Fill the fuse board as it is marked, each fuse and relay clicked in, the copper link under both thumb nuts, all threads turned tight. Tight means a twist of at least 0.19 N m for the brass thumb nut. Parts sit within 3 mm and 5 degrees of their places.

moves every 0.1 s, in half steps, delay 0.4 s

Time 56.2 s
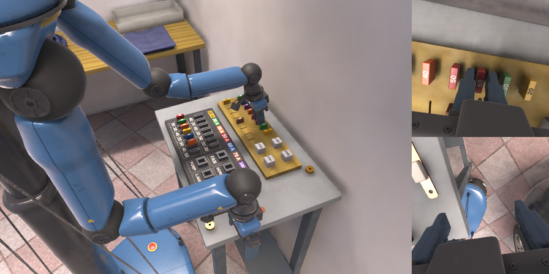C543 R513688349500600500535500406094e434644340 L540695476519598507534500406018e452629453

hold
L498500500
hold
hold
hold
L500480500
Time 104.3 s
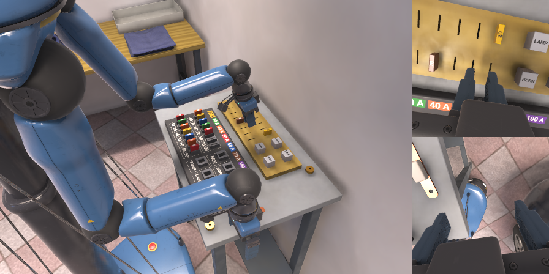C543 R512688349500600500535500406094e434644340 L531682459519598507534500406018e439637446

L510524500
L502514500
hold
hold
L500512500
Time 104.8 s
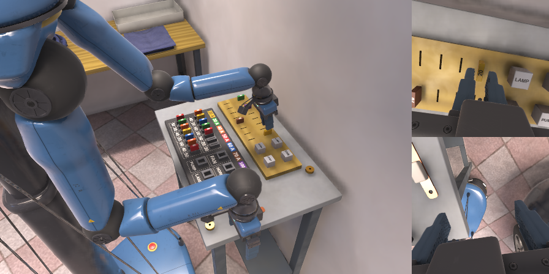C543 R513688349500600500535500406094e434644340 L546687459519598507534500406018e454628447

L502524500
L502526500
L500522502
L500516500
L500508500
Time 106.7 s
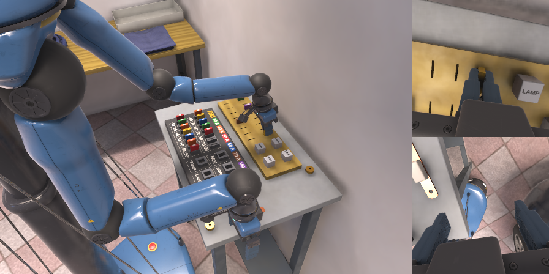C543 R512688349500600500535500406094e434644340 L546695459520598507534500406008e456627447

L443440491
L415464484
L401484483
L397496484
L397502482
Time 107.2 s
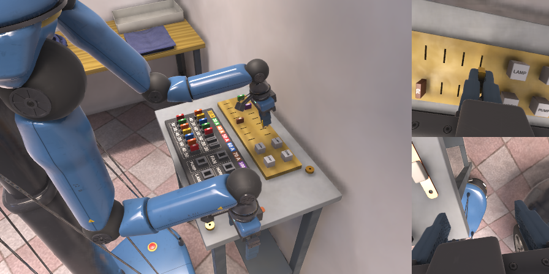C543 R513688349500600500535500406094e434644340 L542680459520598507534500406008e452630447

L398502481
L401504483
L407506484
L422514485
L441522489
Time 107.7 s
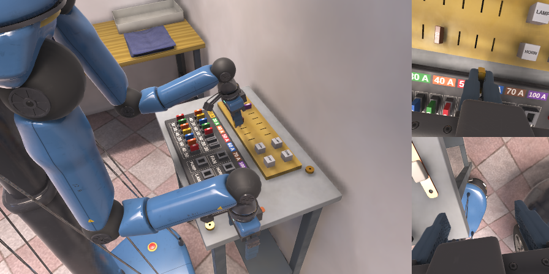C543 R512688349500600500535500406094e434644340 L515677454520598507534500406008e429641444

L464528495
L485528497
L498518498
hold
hold
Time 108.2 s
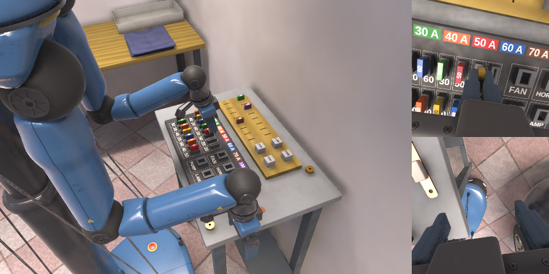C543 R512688349500600500535500406094e434644340 L494681451520598507534500406008e407644442

hold
L498504500
L498510500
L500516500
L500520500
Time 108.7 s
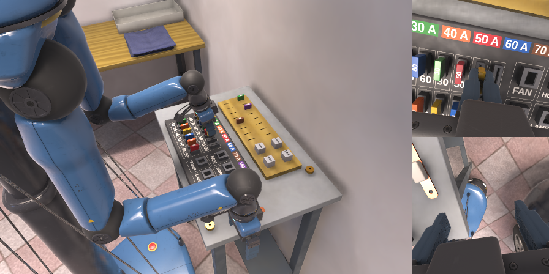C543 R513688349500600500535500406094e434644340 L493684450520598507534500406008e404644442

L500516500
L498516500
L498518500
L500520500
L500522500
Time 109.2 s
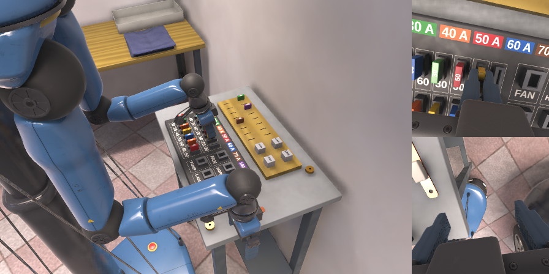C543 R512688349500600500535500406094e434644340 L493686450520598507534500406008e403644442

L498526500
L498528500
L498532500
L498536500
L498538500
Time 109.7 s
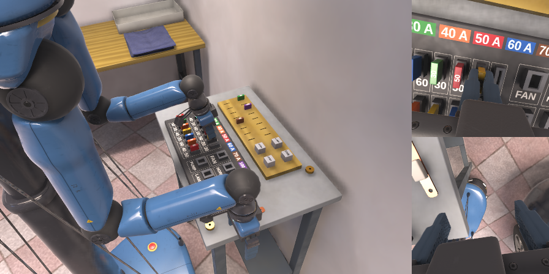C543 R512688349500600500535500406094e434644340 L493687450521597508534500406008e403644442

hold
L498532500
hold
hold
L498516500
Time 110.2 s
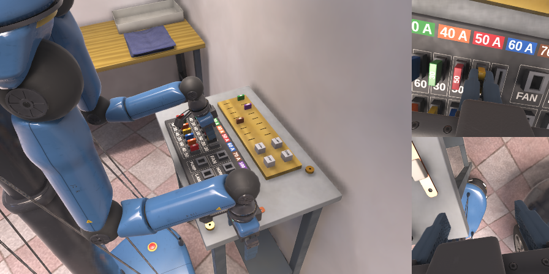C543 R512688349500600500535500406094e434644340 L493688450521597508534500406008e402644442

L498504500499500504510
L498500500
hold
hold
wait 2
L502500500
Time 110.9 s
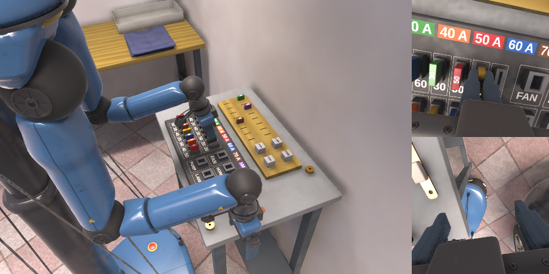C543 R513688349500600500535500406094e434645340 L493689450520598507534500406008e402645442

hold
hold
hold
L500480502
L504462509
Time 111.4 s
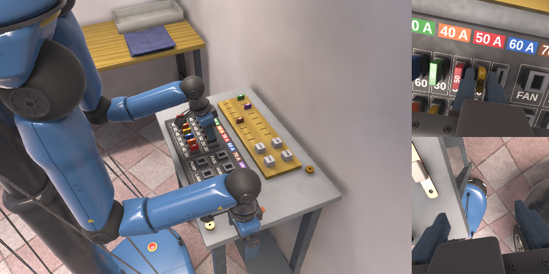C543 R512688349500600500535500406094e434644340 L493689451520598507534500406018e403645442

L518468537
L532482567
L541492584
L544498591
L543500593
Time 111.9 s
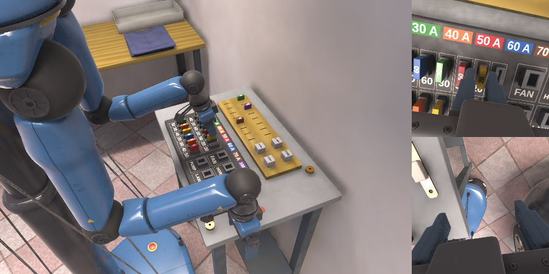C543 R512688349500600500535500406094e434644340 L494683452520598507534500406018e404644442

L543498593
L543498593
L542500592
L542500592
L542500592
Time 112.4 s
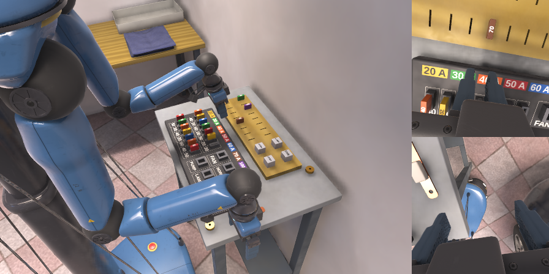C543 R513688349500600500535500406094e434644340 L505682476519598507534500406018e418643446

L542500590
L541502584
L532512567
L524522550
L514528528
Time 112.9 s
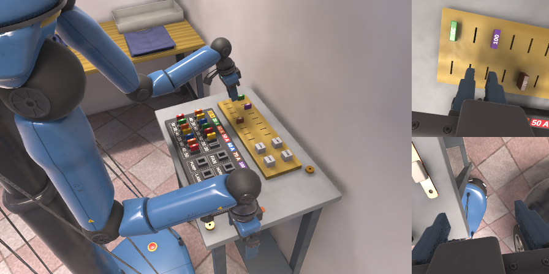C543 R512688349500600500535500406094e434644340 L516682499519598507534500406018e435637459

L506526511
L501516504
hold
hold
hold
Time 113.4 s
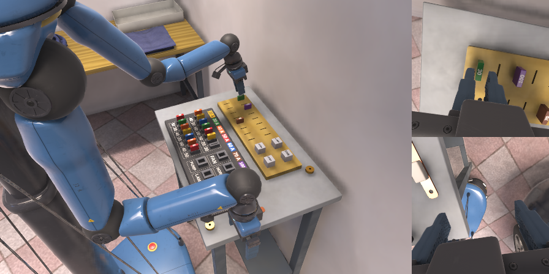C543 R513688349500600500535500406094e434644340 L525687516519598507534500406018e446629469

L502512500
L502522500
L502526500
L502524498
L500516498
L498508500
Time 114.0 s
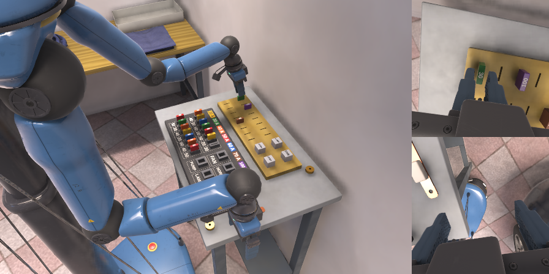C543 R512688349500600500535500406094e434644340 L525690517520598507534500406018e446629469

hold
hold
L500500500500500500482
hold
hold
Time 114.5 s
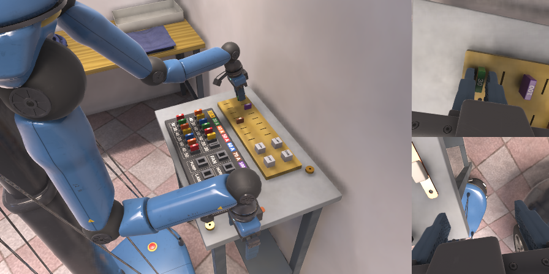C543 R513688349500600500535500406094e434644340 L525695516520598507534500406018e447628469

hold
hold
hold
hold
hold
L500478500
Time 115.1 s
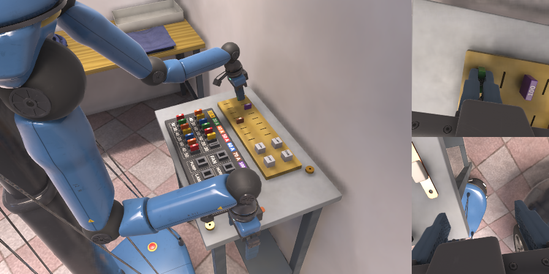C543 R513688349500600500535500406094e434644340 L525695516520598507534500406008e447628469

L499454496
L495434487
L488424472
L477438445
L468466419
L463486403
L462496399
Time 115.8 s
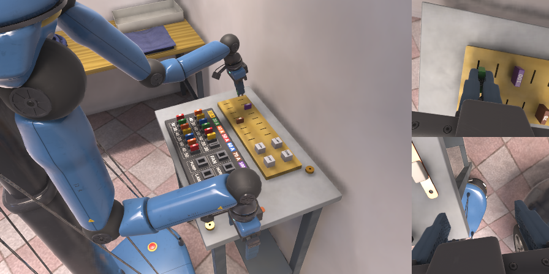C543 R513688349500600500535500406094e434644340 L524684515520598508534500406008e445629468

L460502400
L460502402498500500500
L462502401
L462500401
L460500402
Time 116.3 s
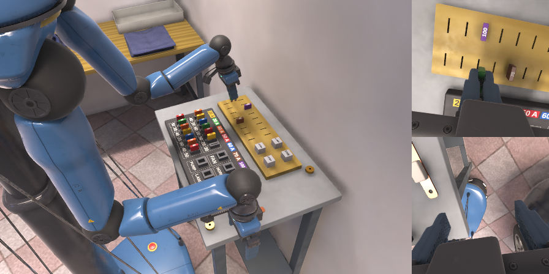C543 R512688349500600500535500406094e434644340 L515677491520598508534501406008e434638456

L463502403
L463502405
L464504411
L471514426
L479522443
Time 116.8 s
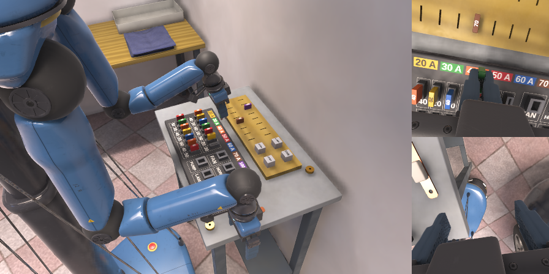C543 R512688349500600500535500406094e434644340 L504677464520598508534500406008e419643445

L487526466
L495526487
L499518496
hold
hold
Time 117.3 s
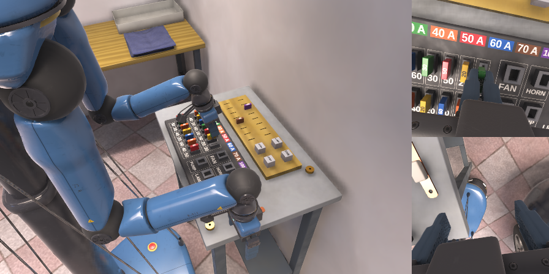C543 R512688349500600500535500406094e434644340 L496681444520598507534500406008e408644442

hold
L500504500
L500510502
L498516502
L498520500
L500516500
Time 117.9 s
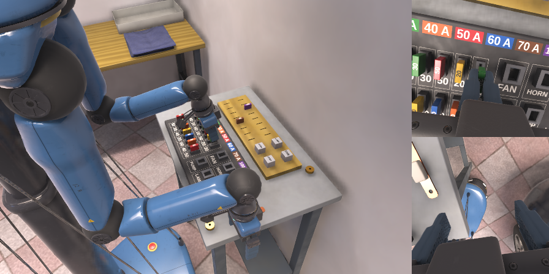C543 R512688349500600500535500406094e434644340 L495684443520598507534500406008e406644441

L500514500
L500518500
L500520500
L500522500
L500524500
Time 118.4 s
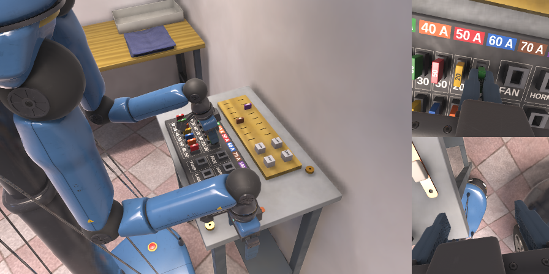C543 R512688349500600500535500406094e434644340 L495687443520598507534500406008e405644442

L500528500
L500532500
L500534500
L500538500
hold
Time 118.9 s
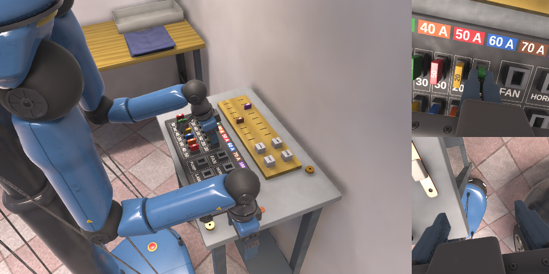C543 R512688349500600500535500406094e434644340 L495687443521597508534500406008e405644441

hold
L500516500
L500504500498500502510
L500500500
L500500500498500502500
hold
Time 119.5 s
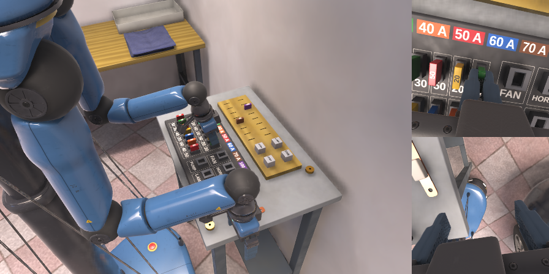C543 R512688349500600500535500406094e434644340 L495689443521597508534500406008e405644441

hold
hold
hold
hold
L500480498
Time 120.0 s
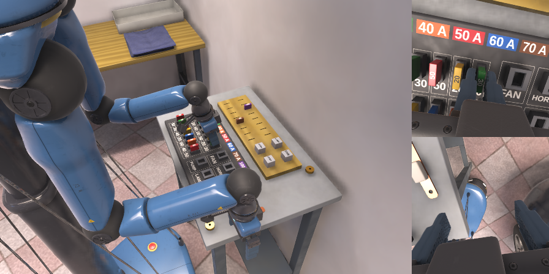C543 R512688349500600500535500406094e434644340 L495689443520598507534500406018e405645441

L507462495500500500522
L535466483
L566480471
L586492463
L594498459
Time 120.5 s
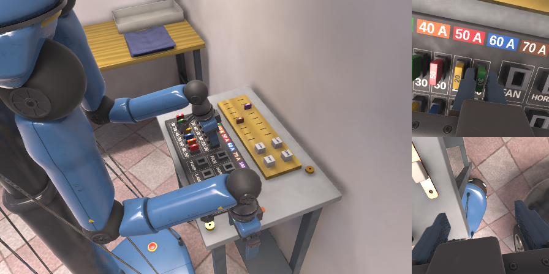C543 R513688349500600500535500406094e434644340 L496687443520598507534500406018e405644441

L593498457
L592498458
L588500458
L584502461
L571510468
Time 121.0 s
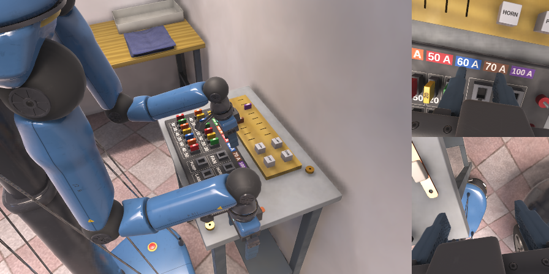C543 R513688349500600500535500406094e434644340 L513682435519598507534500406040e424642439

L554518475
L534524485
L517524493
L504514497
L498504500
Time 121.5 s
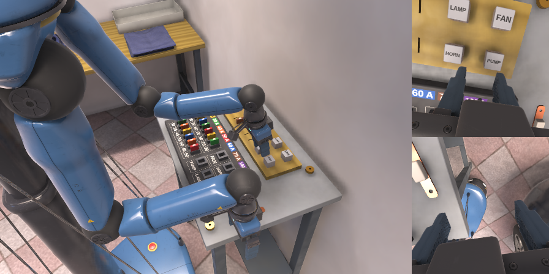C543 R512688349500600500535500406094e434644340 L537683424519598507535500406040e447633434

hold
hold
L502516502
L502530502
L500530502
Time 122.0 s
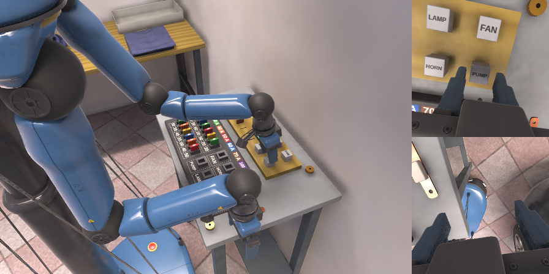C543 R512688349500600500535500406094e434644340 L542687422519598507534500406040e452630432

L500524500
L500516500
L500508500
hold
hold
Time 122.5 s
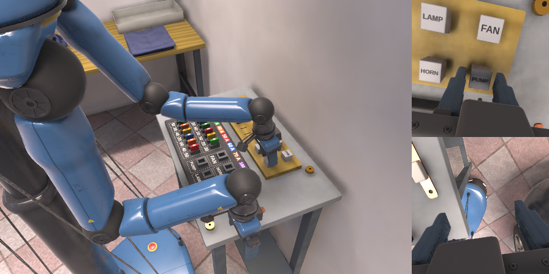C543 R513688349500600500535500406094e434644340 L542692422519598507534500406040e452629432

L500500500500500500460
hold
hold
hold
hold
hold
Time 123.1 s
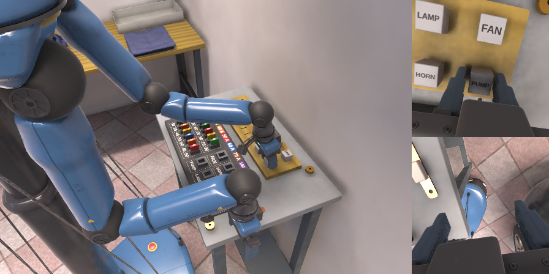C543 R513688349500600500535500406094e434644340 L542695422520598507534500406040e452629432

L500480500
L496460499
L476448501
L451448501
L427464502
L409482502
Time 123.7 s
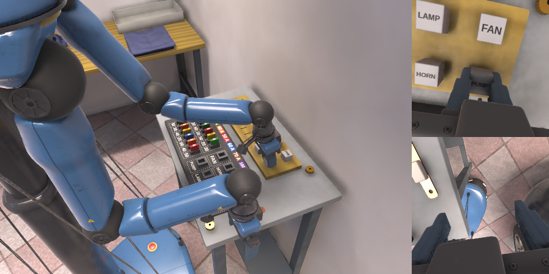C543 R513688349500600500535500406094e434644340 L542693422520598507534500406028e452629432

L400494501
L398498502
L398500502
L400502501
L404502501
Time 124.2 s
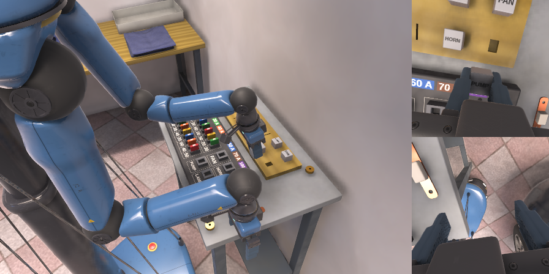C543 R513688349500600500535500406094e434644340 L527682422520598507534500406028e438637434

L411500501
L423500501
L439502502
L458506502
L474508501
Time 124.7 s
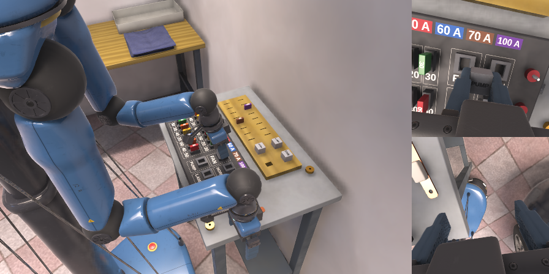C543 R512688349500600500535500406094e434644340 L500682423520598507534500406028e413644439

L487506498
hold
L500500500
hold
hold
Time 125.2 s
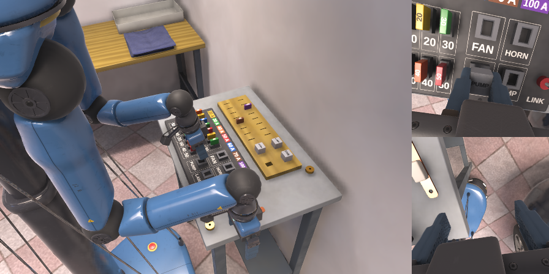C543 R512688349500600500535500406094e434644340 L485683424520598507534500406028e399644443

L500506500
L500512500
L500516500
L500518500
L500516500
L498518500
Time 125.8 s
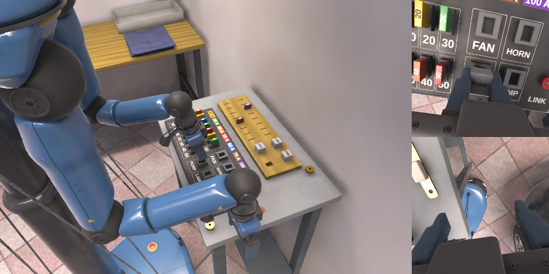C543 R512688349500600500535500406094e434644340 L484684424519598507534500406028e399644443

L500522500
L500524500
L500526500
L500530500
L500534502
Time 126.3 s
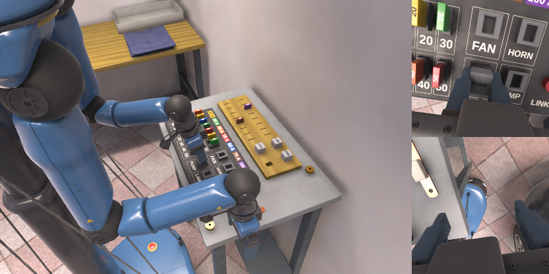C543 R512688349500600500535500406094e434644340 L484687423521598507535500406028e398644443

L500538502
hold
hold
hold
hold
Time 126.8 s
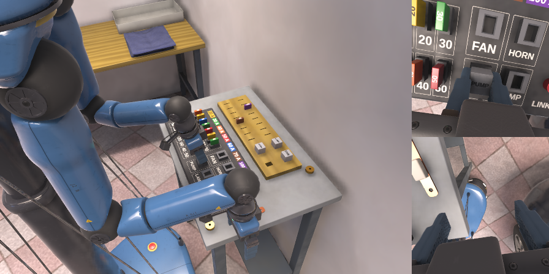C543 R512688349500600500535500406094e434644340 L484688423521597508535500406028e398644443

L500516500
L500504500500500502512
L500502500
hold
hold
hold
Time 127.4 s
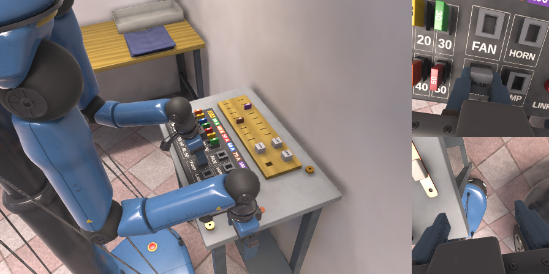C543 R512688349500600500535500406094e434644340 L484688424521598507535500406028e398644443

hold
hold
hold
hold
L500478500
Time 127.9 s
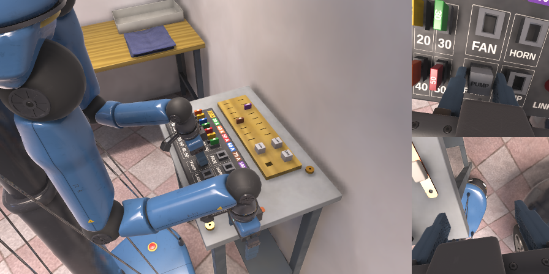C543 R512688349500600500535500406094e434644340 L484689423520598507535500406040e398644443

L504460501
L533464510
L565476520
L587488526
L593498529
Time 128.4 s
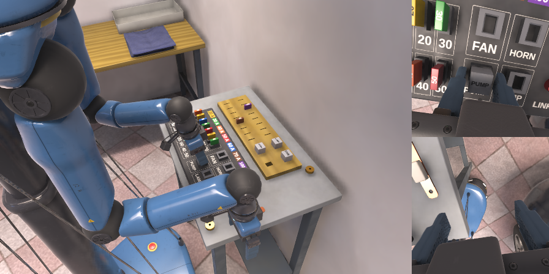C543 R512688349500600500535500406094e434644340 L484687424520598507535500406040e398644443

L596500530
L596498530500500500500
L594498530
L595498528
L595500528
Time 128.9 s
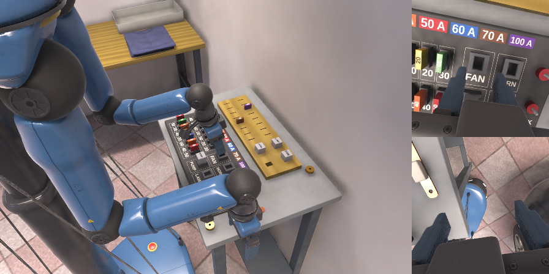C543 R512688349500600500535500406094e434644340 L502681429520598507535500406040e414644439

L595500528
L591500529
L585502526
L567514521
L550524515
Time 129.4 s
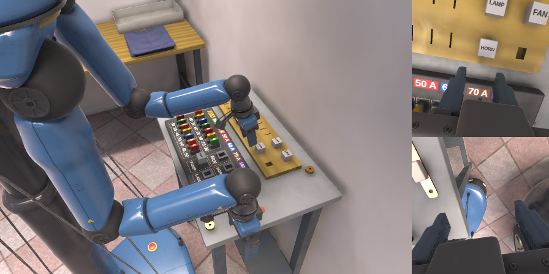C543 R512688349500600500535500406094e434644340 L526681436519598507535500406040e439637439

L530528508
L513524504
L502516500
hold
hold
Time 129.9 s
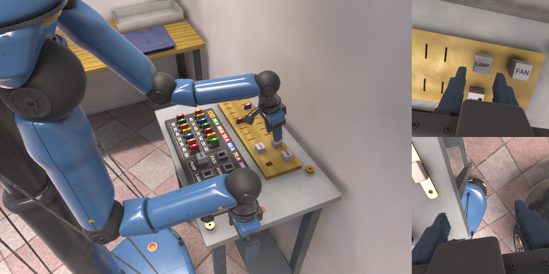C543 R513688349500600500535500406094e434644340 L550684443519598507535500406040e458625441

hold
L502502500
L504506501
L502514502
L500522500
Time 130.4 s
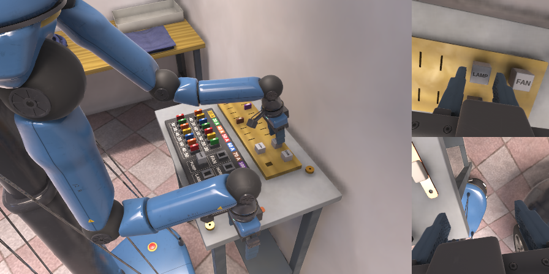C543 R512688349500600500535500406094e434644340 L551688444519598507535500406040e460624441

L498526500
L498524500
L500516500
L500508500
hold
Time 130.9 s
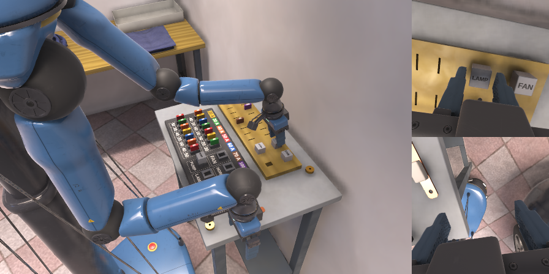C543 R513688349500600500535500406094e434644340 L552691444519598507535500406040e461623441

hold
L500500498500500500460
hold
L500500500
hold
